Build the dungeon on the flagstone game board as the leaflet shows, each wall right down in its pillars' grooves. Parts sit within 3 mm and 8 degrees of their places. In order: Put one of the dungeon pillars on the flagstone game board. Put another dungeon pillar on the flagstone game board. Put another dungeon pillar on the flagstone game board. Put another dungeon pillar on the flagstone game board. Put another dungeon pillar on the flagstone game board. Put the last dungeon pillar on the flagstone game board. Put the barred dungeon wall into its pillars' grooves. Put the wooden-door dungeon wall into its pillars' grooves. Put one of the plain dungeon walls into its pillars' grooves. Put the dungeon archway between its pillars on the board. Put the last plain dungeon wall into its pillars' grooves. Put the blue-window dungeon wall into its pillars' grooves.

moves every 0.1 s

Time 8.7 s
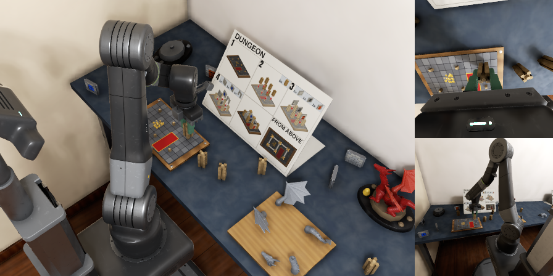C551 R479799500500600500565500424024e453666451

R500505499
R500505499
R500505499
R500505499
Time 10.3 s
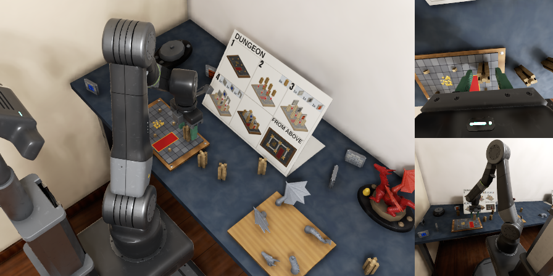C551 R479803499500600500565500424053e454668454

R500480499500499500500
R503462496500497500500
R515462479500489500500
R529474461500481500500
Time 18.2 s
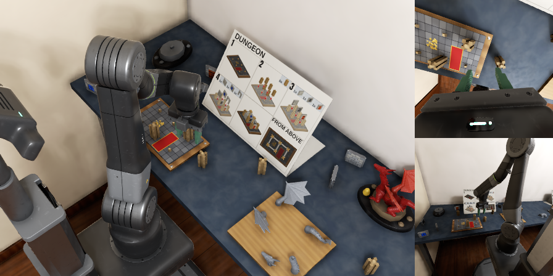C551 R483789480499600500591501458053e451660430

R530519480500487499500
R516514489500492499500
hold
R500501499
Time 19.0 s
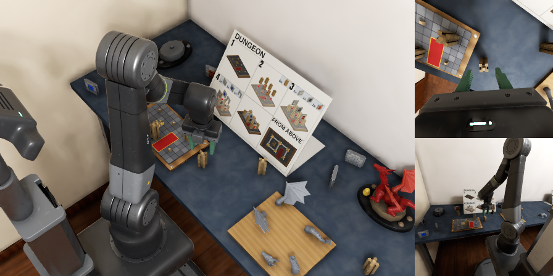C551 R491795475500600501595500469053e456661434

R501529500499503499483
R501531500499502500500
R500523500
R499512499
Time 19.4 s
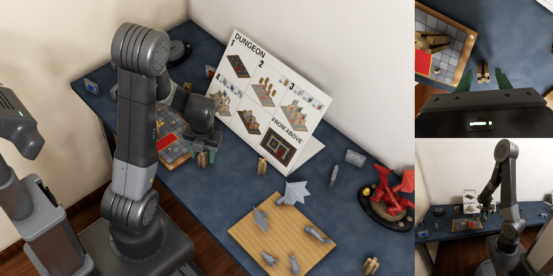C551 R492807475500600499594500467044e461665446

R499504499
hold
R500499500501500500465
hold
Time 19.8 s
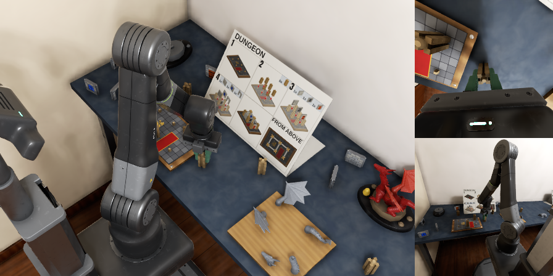C551 R491807475500600500594500467024e461666447

hold
R500500499
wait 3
R500483499500501500500
R499465500500503500500
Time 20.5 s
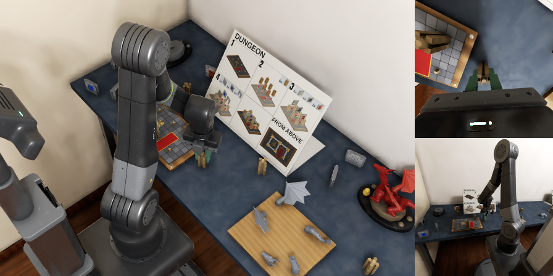C551 R492805475500600500594500467024e460665444

R494453501500508500500
R487451505499513500500
R474459510500516500500
R461472516500517500500
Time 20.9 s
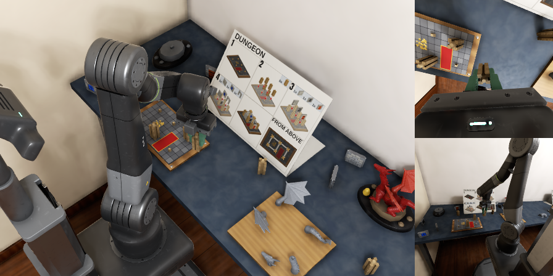C551 R485785478501600500587499451024e450659425

R454491519500518501500
R453507520500517501500
R463523516500515501500
R476533510500513501500
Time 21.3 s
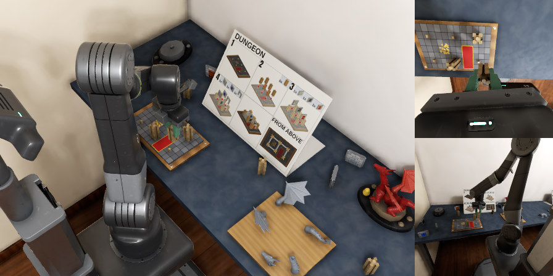C551 R467786485501600499572499431024e446659427

R488533505500510501500
R496527501501506501500
R499516499
hold
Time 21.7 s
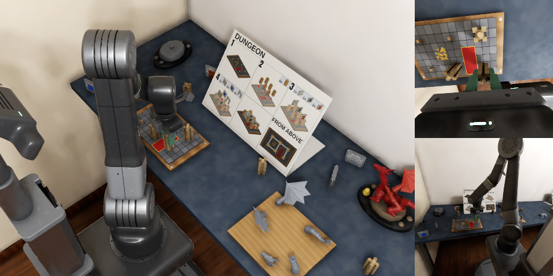C551 R464798487500600500565500424024e446662439

hold
hold
R501501500
R501503500
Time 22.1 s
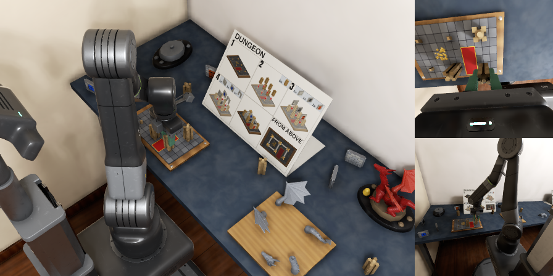C551 R464798487500600500565500424024e446662439

R500505500
R500506500
R500505500
R500505499
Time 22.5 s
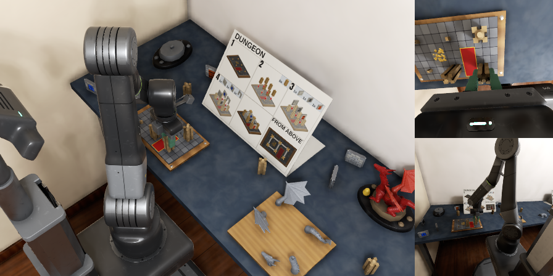C551 R464801487500600500565500424024e446663442

R500505499
R500505499
R500505500
R501505500
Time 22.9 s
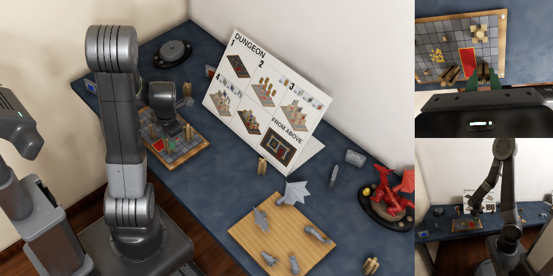C551 R464803487500600500565500424024e446664445

hold
hold
R500501499500500499529
R500500499
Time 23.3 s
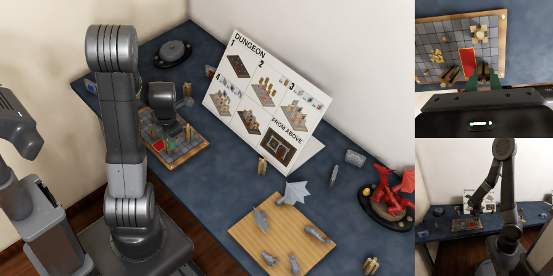C551 R464803487501600500565499424024e446664445

R500500499500500500500
hold
hold
hold
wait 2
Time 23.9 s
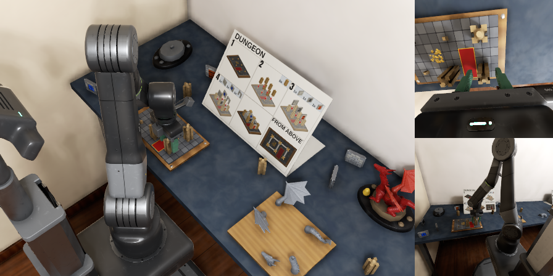C551 R464803487500600500565500424053e446664445

R501479499
R505459496
R522457484500501500500
R539468471500503500500
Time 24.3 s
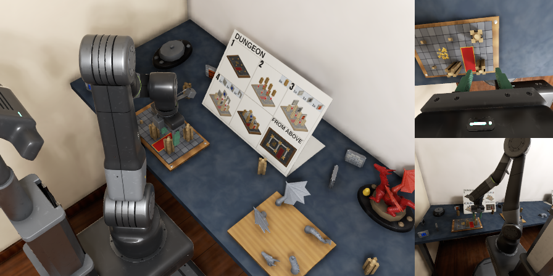C551 R468790484500600500565500424053e447660430

R550478464500503500500
R554486461499503500500
R555491460499503500500
R555492460499502499500
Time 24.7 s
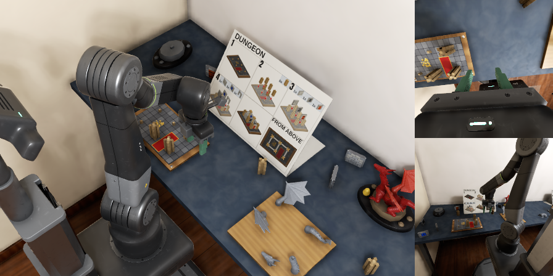C551 R490783468499600500561501421053e449658419

R555493460499502499500
R555494460499503499500
R556496460499503499500
R556496460499503499500
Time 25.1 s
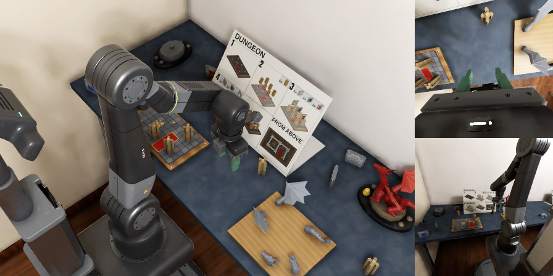C551 R514780452499600500558501419053e455659419

R556498460499503499500
R556499459
R555500459499502499500
R555500459499503499500
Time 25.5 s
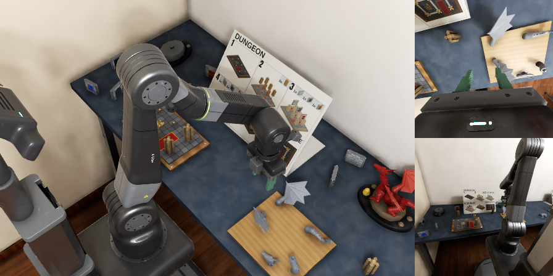C551 R538780435499600500555501417053e469661420

R555501460499503499500
R556503460499503499500
R555504460499503499500
R555505460
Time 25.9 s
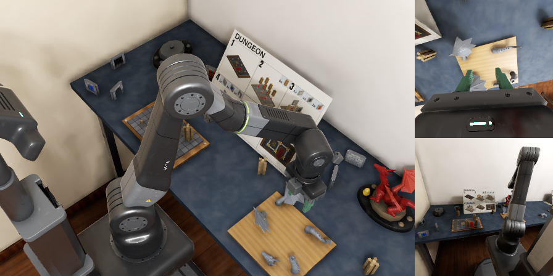C551 R562781418500600500551500414053e487667418

R555506460500502499500
R555507460500503499500
R554508460499503500500
R553510460499503500500
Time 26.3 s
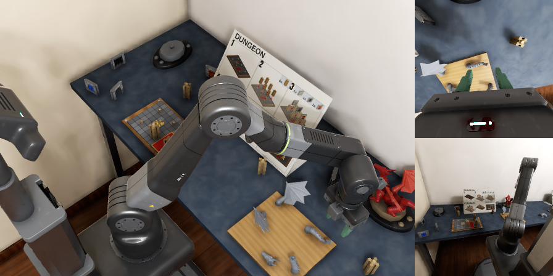C551 R586783401499600500548500412053e507677413

R552512461500503499500
R548515464500503499500
R538520472
R526524481499501499500
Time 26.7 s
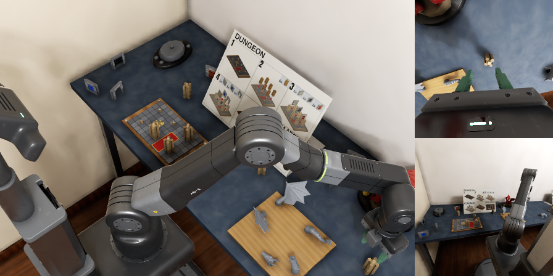C551 R606790386499600500545500411053e524693406

R512516490
R503505496500501499500
hold
hold
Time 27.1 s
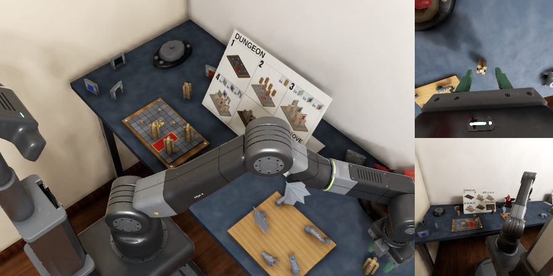C551 R610794383500600500544500410053e528697405

R499500501
hold
R498499501
R498499502
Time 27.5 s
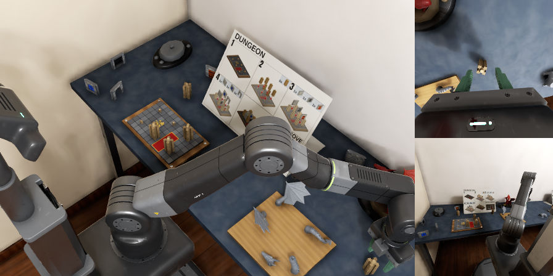C551 R610795384500600500544500410053e528697405

hold
hold
hold
R497502500500507500500
R495506501500515500500
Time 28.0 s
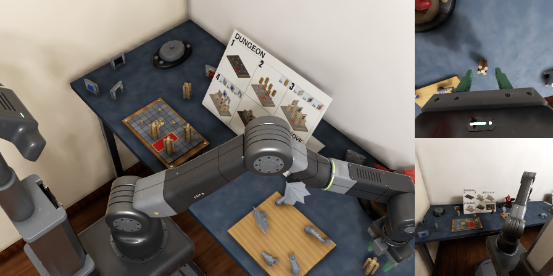C551 R609795384500600500540500408053e528696405

R495508501500518500500
R496508501500518500500
R497510501500516500500
R498513501500514500483
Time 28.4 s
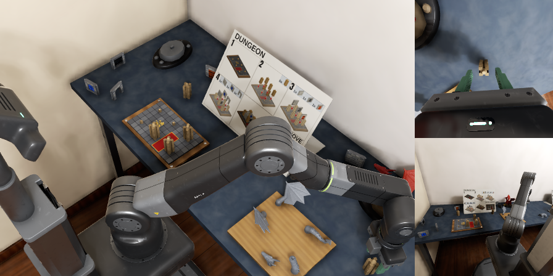C551 R608799384500600500515500401053e529697405

R498518500500508500500
R499521500
R499514500
hold
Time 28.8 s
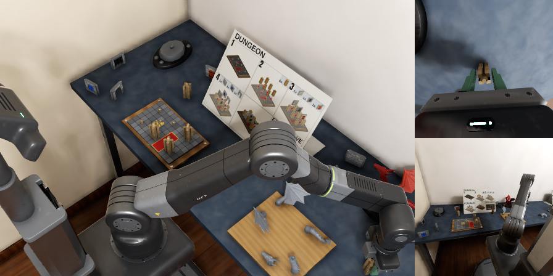C551 R608807384499600500508500400036e531701405

R498498500500500499500
R498499500500500499465
hold
hold
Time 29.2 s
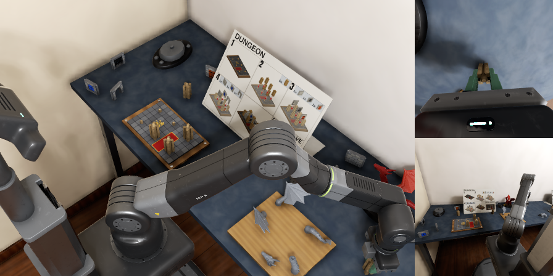C551 R608807384500600500508500400024e531700405

hold
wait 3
R499479500
R498457502500499500500
R491443507500497500500
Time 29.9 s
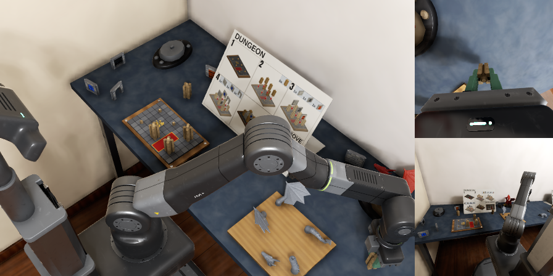C551 R607795385500600500509500400024e528696405

R483443514500495500500
R472450525500495500500
R462462535500495501500
R456473540500494501500
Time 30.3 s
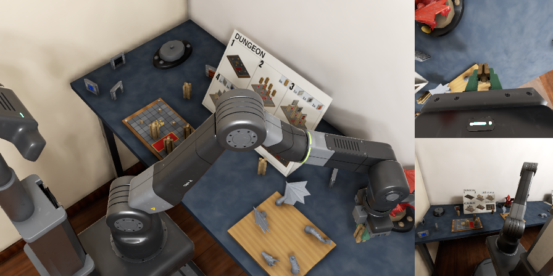C551 R594776397500600500517499401024e513681410

R454479542500494500500
R452483543500495500500
R451485544500495501500
R452487544501495501500
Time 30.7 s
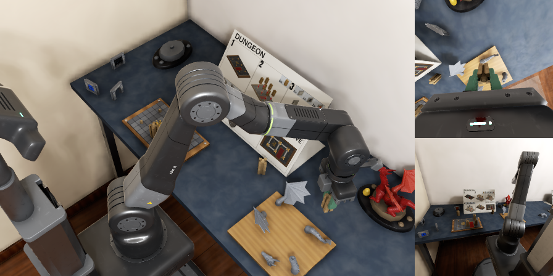C551 R574769416500600499525499403024e493669417

R452489545501494500500
R451490545500494500500
R451492545500495501500
R451494545501495501500
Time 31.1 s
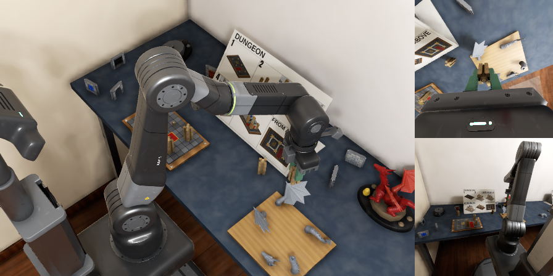C551 R553765435500600499533499406024e475663421

R451496545501494501500
R451497545500494500500
R451499545500495500500
R451501545501495501500
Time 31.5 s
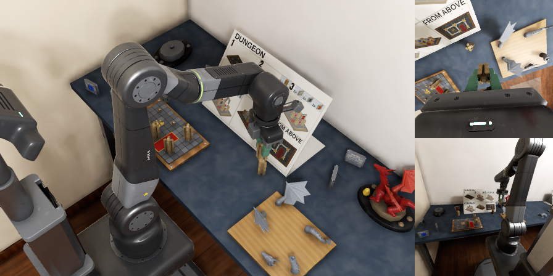C551 R532765454501600499540499409024e461659420

R452502545501495501500
R452504545501494501500
R452506546501494501500
R452508545501495501500
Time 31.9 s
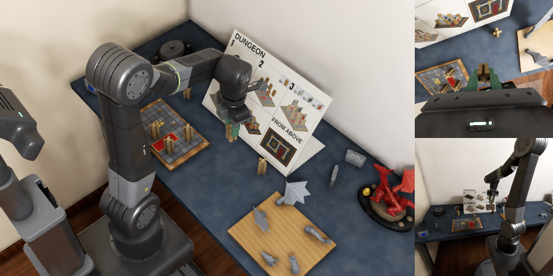C551 R511767473500600499548499412024e454659421

R452509545501495500500
R452511545501495500500
R452513545501494501500
R453515545501494501500
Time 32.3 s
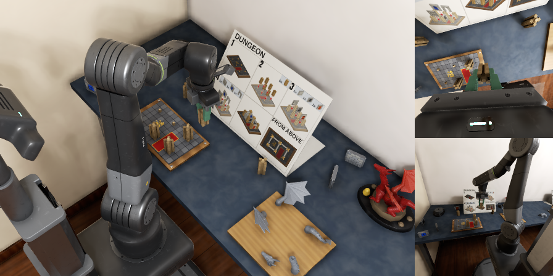C551 R490772492501600499555499417024e451659426

R454517545500495501500
R455521544500495501500
R457526541501495501500
R465535533501495501500
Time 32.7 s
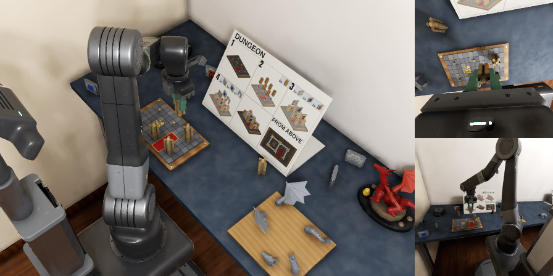C551 R471782510501600499561499421024e449663441

R474541524501495500500
R486540514501497500500
R495533505501498501500
R500519501
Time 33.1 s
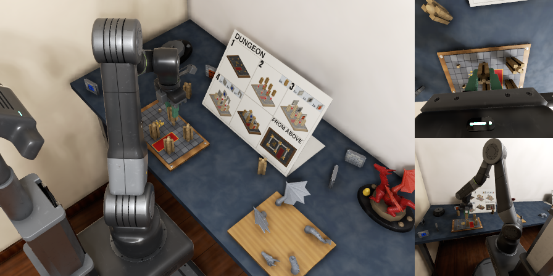C551 R466797515500600500565500424024e447668456

hold
hold
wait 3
R501500498
R501500497
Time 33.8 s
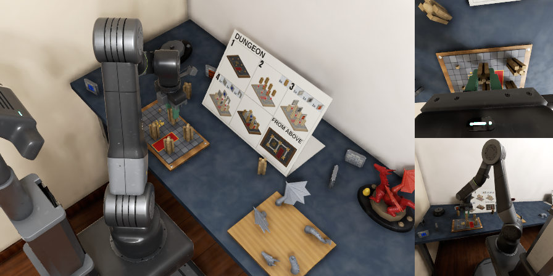C551 R466798515500600500565500424024e447669458

hold
hold
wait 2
R501502500
R501505500
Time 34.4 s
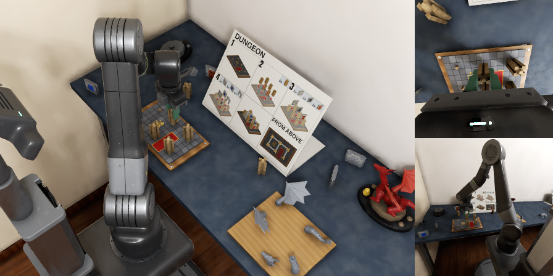C551 R466799515500600500565500424024e447669458

R500506499
R500505498
R500504499
R500504499
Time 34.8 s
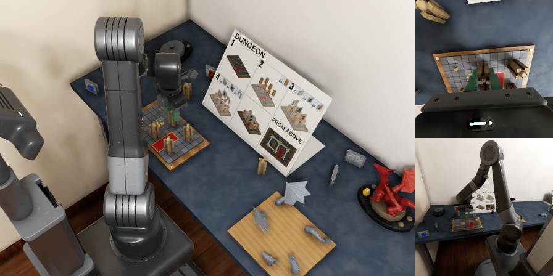C551 R466801515500600500565500424024e447670460

R501505499
R501506499500500499500
R500505499
hold
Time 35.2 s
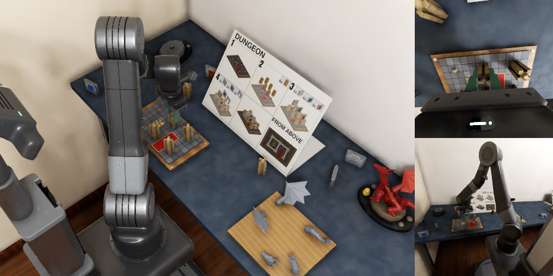C551 R466803515501600500565500424024e447671461

hold
R500501499500500500529
R501500499
hold
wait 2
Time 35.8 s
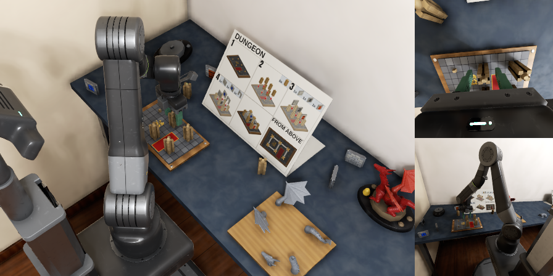C551 R466803515500600500565500424053e447671461

R500499499
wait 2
R500480499500499500500
R504462496500498500500
R521462485500493500500
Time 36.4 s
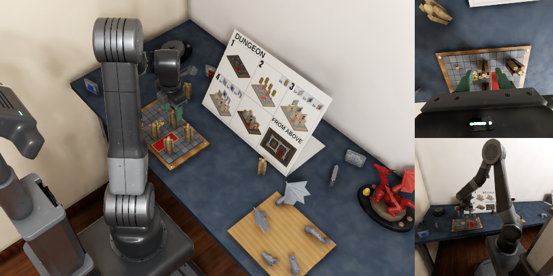C551 R467795515501600500566500425053e447668455

R539474474500489500500
R549486467500487500500
R553495465500486500500
R554499464499486500500
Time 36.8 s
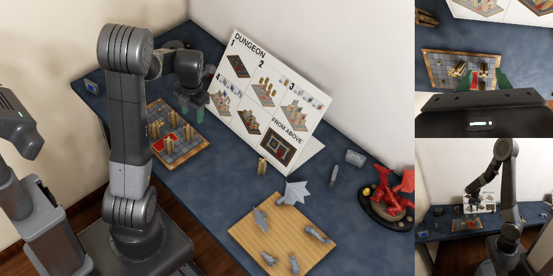C551 R486788502500600501579500439053e454664444

R554500464499486500500
R554500464500486499500
R554501464500486499500
R554501465499486499500
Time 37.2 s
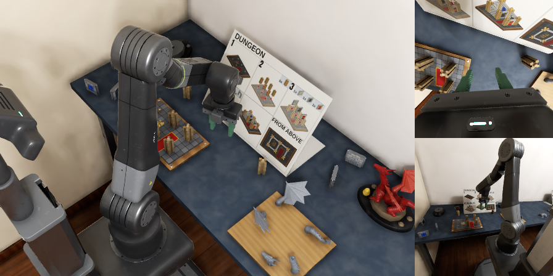C551 R510788487500600501590501456053e463664440

R554501465499487499500
R552502465499487499500
R549505467500487499500
R539513474500489500500
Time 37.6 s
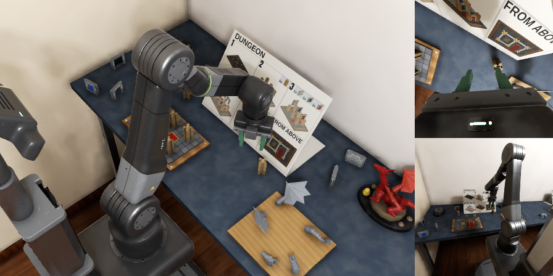C551 R532789473500600500597500475053e475666438

R528519482499491499500
R514514491499495499500
hold
hold
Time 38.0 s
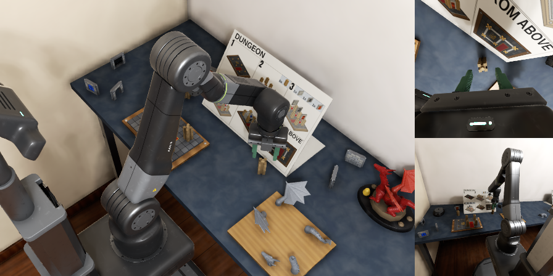C551 R540794468500600500599500483053e482669440

hold
R500500500
hold
R499508500500497500500
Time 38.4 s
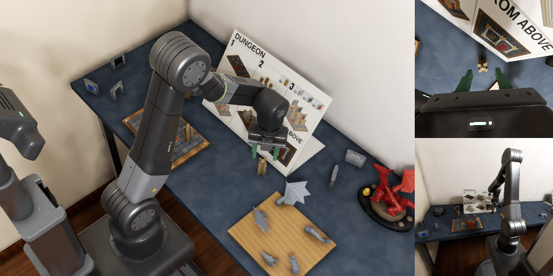C551 R540794468500600500599500483053e482669440

R498522500500494500500
R498529501500494500483
R499527500
R498518499
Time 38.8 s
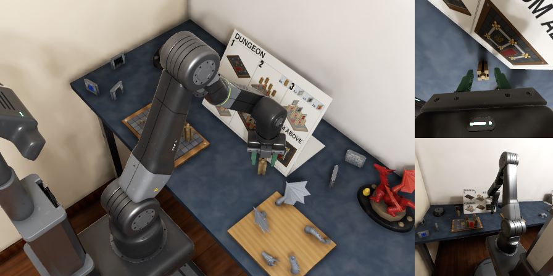C551 R539805468500600500600500490038e487673445

R499508499
hold
hold
R499499500500499500464
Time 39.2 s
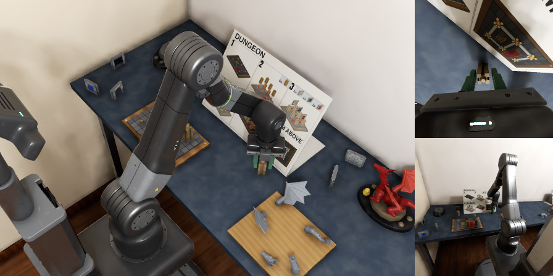C551 R539807468500600500599500490036e489674446

hold
hold
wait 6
R498499499
hold
